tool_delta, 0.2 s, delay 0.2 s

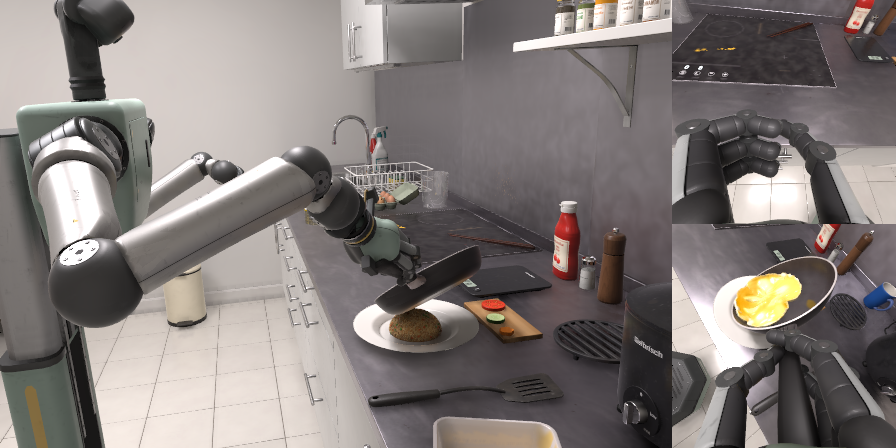R 94 320 892, 46 66 60, 89 -31 -34, 12, tips 0 -9 144, 23 -9 140, 0 21 147, -23 1 144. L -158 375 1651, 84 54 10, 13 -1 -99, 0, tips 0 0 145, 23 -11 109, 0 -11 108, -23 -11 109. Base. Camera 531, -1 25 97, 100 5 0

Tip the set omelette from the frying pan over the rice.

R517499490490496488488t500516493i500500500m500478490r500482488 L500500500500500500500t500500500i500500501m500500500r500500501 B500500500
